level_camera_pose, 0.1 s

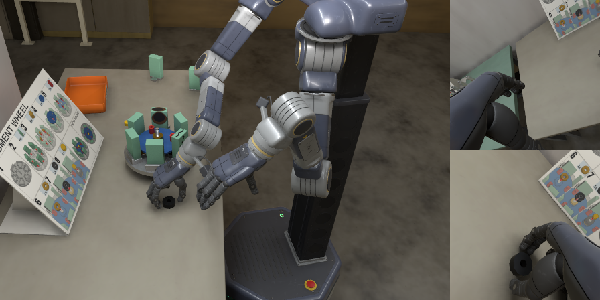R -127 971 922, 0 100 0, -95 0 -31, 49, tips 15 15 124, 24 78 126, 7 78 125, -10 41 65, -21 39 58. L 33 713 703, 0 100 0, 98 0 22, 96, tips 15 12 123, 21 -106 124, 4 -106 125, -13 -107 122, -28 -104 102. Base. Camera 987, 2 64 77, 100 -4 0
R468743480500600500405500469049t500500500i500500500m500500500r500500500l500500500 L508678426500600500598500522096t500500500i500500500m500500500r500500500l500500500 B500500500

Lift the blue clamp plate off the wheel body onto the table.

R468737481500600500405500468048t499500500r500500501l500500501
